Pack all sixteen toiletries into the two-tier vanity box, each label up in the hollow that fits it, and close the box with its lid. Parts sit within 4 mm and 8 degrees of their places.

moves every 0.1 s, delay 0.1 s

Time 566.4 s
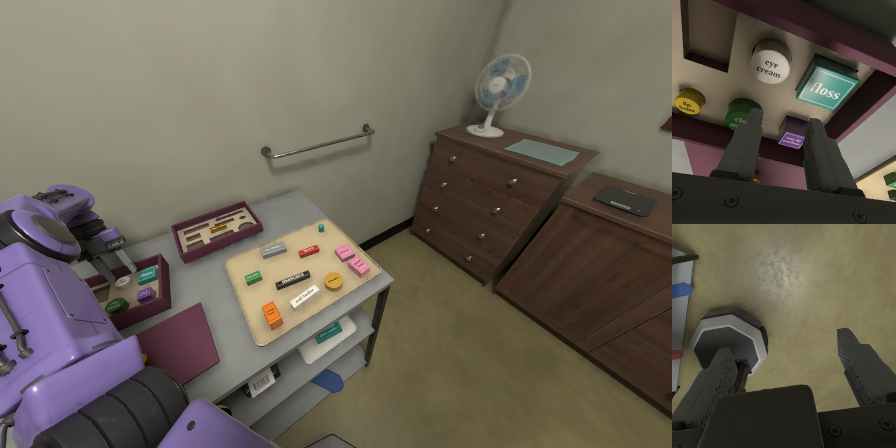C540 R654574283500600500592500460094e580514244 L354628348526593473573500568039e394554302

R503501497 L503499502
R503501498
hold
hold
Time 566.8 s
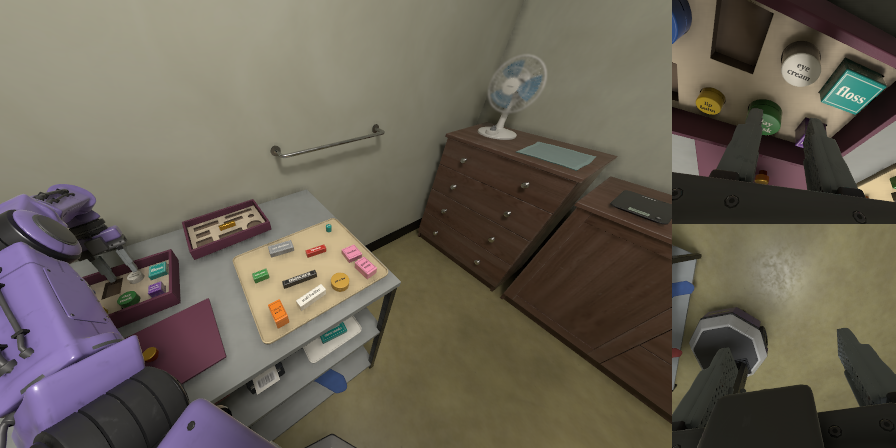C540 R654574282500600500592500460094e580514243 L354627348525593472574500568039e395554303

L499501500
hold
hold
L502499500500500500517
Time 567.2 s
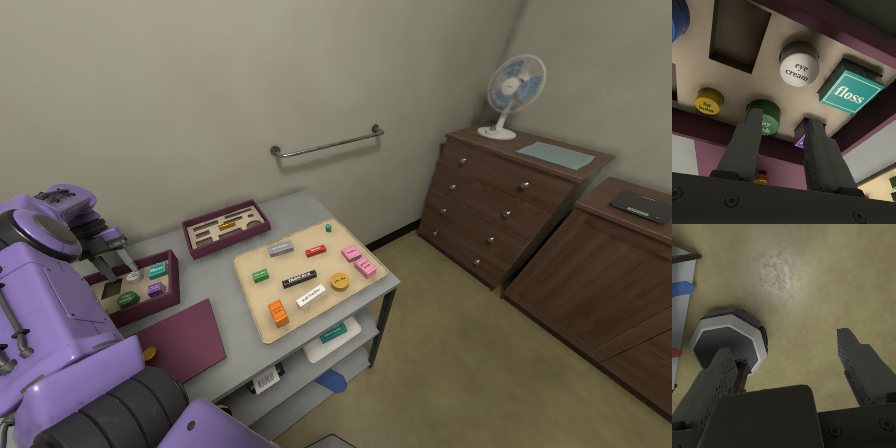C540 R654574282500600500592500460094e580514243 L355628348525593472574500568039e395554303

L510500501
L522500503
L537500504501501501500
L550499505
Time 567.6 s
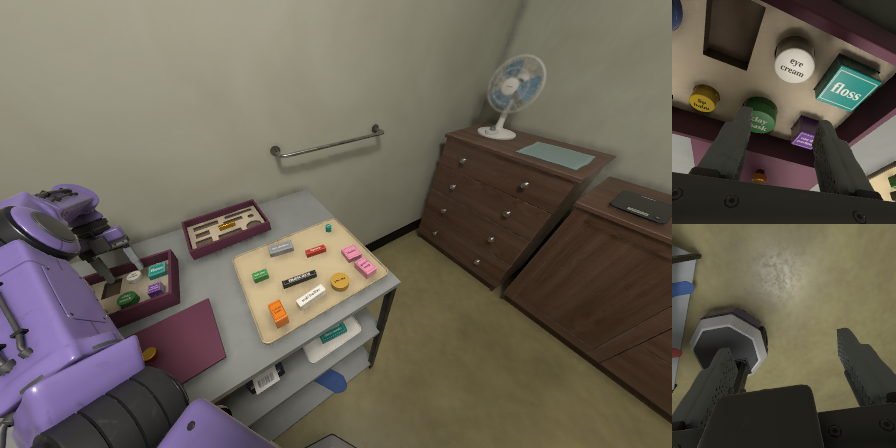C540 R654574282500600500592500460094e580514243 L357628349525593472574500568056e396552303

L560499505502501502500
L566499506
L569500507502501501500
L570500507501501501500
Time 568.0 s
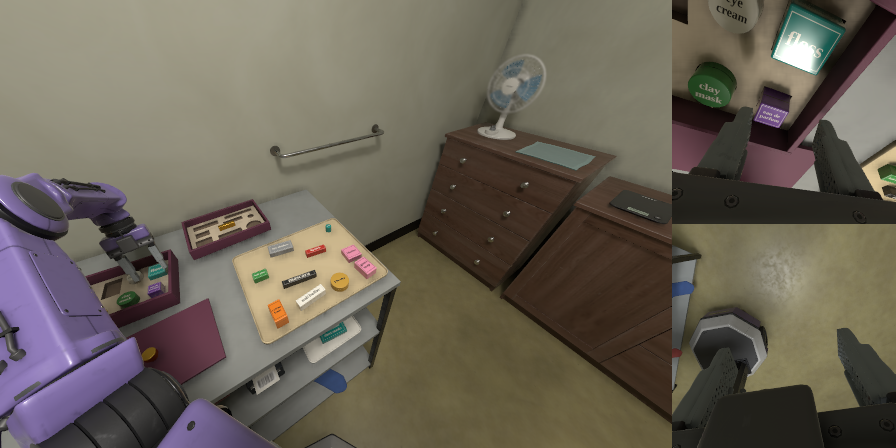C540 R654574282500600500592500460094e580514243 L375628351523594474574500567056e403539302

L570500507501501501500
L571499508501501501500
L570499508502501501500e531480503
L570499508
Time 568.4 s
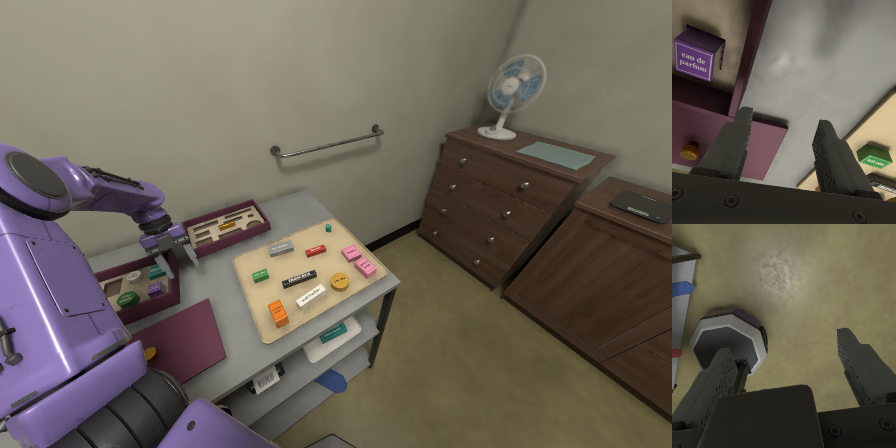C540 R654574282500600500592500460094e580514243 L400628353521594475575501566056e414528302

L570500507502501501500
L571500507
L571500507502501501500
L570500508
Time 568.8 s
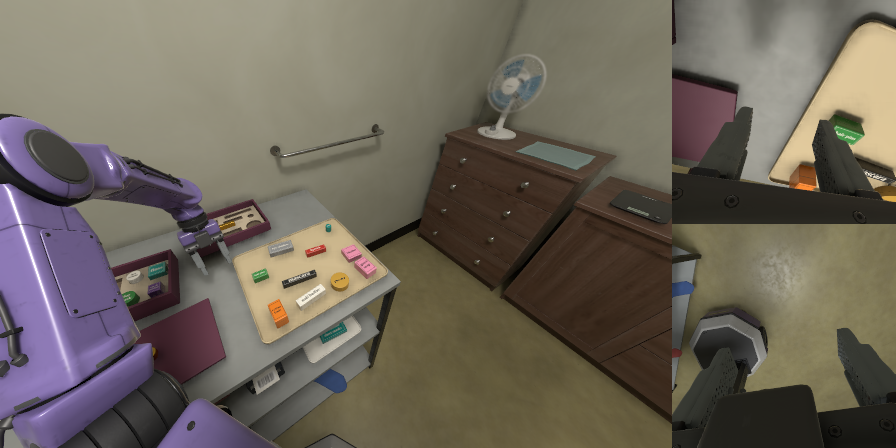C540 R654574282500600500592500460094e580514243 L420627356519595476576501565056e422524303

L570500508502501501500e533493507
L570500508e535495508
L570500507e537497508
L570500507501501500500
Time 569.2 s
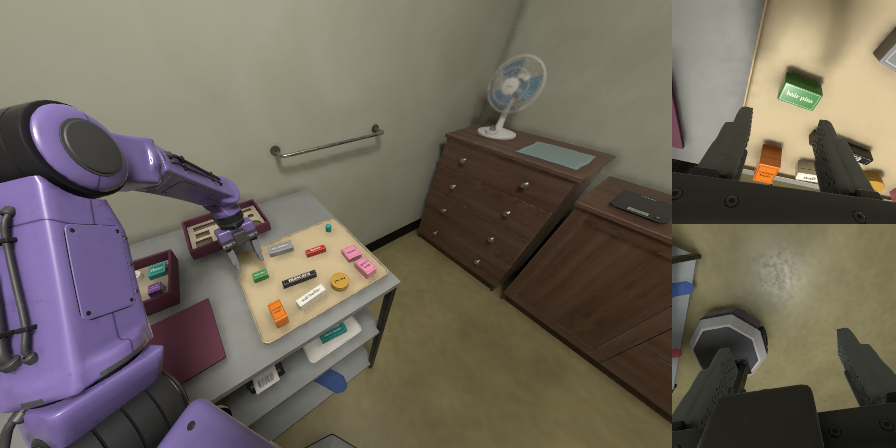C540 R654574282500600500592500460094e580514243 L443628358518596478577501564056e433522305

L570500507502501501500
L570500508502501501500
L570500507502501501500
L570500508
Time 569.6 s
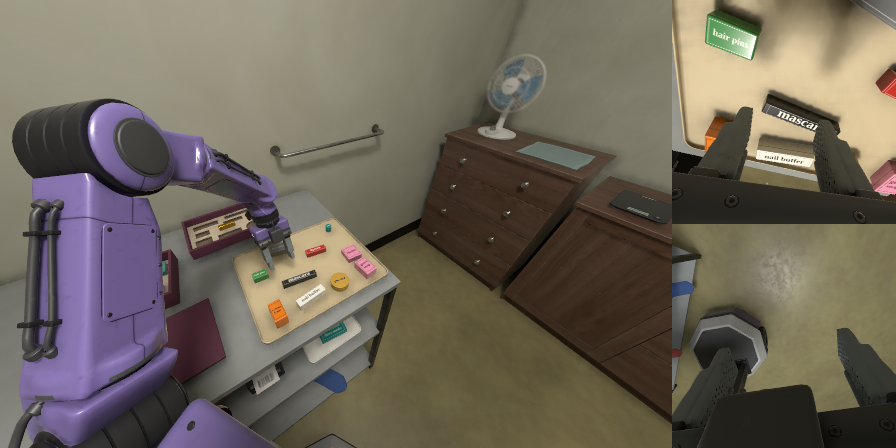C540 R654574282500600500592500460094e580514243 L465628360516596479577501563056e445522308

L570500507502501501500e540509506
L570500508e541511505
L570500508502501501500e542513504
L570500508502501500500e540516505
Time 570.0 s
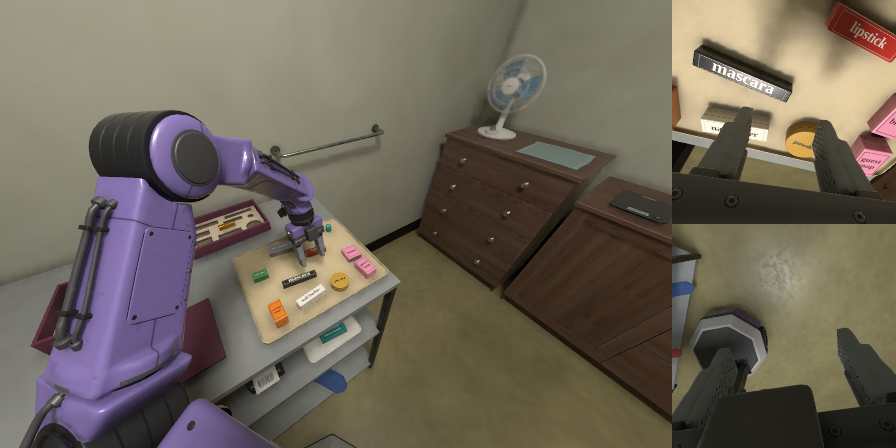C540 R654574282500600500592500460094e580514243 L488628363514597481578501563056e458525310

L570501507502501501500
L569503507502501500500
L564507506502501501500
L556511506
